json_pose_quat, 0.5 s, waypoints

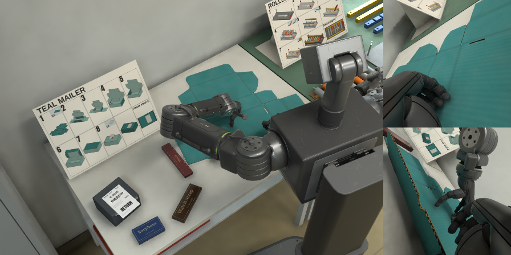R 371 -51 52, 33 8 -94, 75 57 32, 21, tips 16 16 91, 14 61 92, 5 36 62, -9 34 55, -18 33 50. L 521 28 14, 0 0 -100, -71 70 0, 58, tips 12 -4 104, 18 -75 105, 3 -74 105, -10 -75 102, -24 -76 91. Base. Camera -549 598 1391, 61 -22 -76, -39 -92 -5
{"right": {"position": [0.371, -0.051, 0.052], "rotation": [0.132, 0.447, 0.877, 0.115], "gripper": 0.021, "thumb": [0.016, 0.016, 0.091], "index": [0.014, 0.061, 0.092], "middle": [0.005, 0.036, 0.062], "ring": [-0.009, 0.034, 0.055], "little": [-0.018, 0.033, 0.050]}, "left": {"position": [0.521, 0.028, 0.014], "rotation": [0.001, -0.386, 0.922, 0.000], "gripper": 0.058, "thumb": [0.012, -0.004, 0.104], "index": [0.018, -0.075, 0.105], "middle": [0.003, -0.074, 0.105], "ring": [-0.010, -0.075, 0.102], "little": [-0.024, -0.076, 0.091]}, "base": [0.000, 0.000, 0.000]}

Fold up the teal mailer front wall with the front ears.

{"right": {"position": [0.376, -0.048, 0.057], "rotation": [0.130, 0.447, 0.877, 0.120], "gripper": 0.016, "thumb": [0.014, 0.021, 0.089], "middle": [0.005, 0.037, 0.062], "little": [-0.018, 0.033, 0.049]}, "left": {"position": [0.520, 0.030, 0.002], "rotation": [0.000, -0.384, 0.923, -0.002], "gripper": 0.055, "thumb": [0.012, -0.006, 0.105], "index": [0.018, -0.073, 0.106], "middle": [0.003, -0.073, 0.105]}}
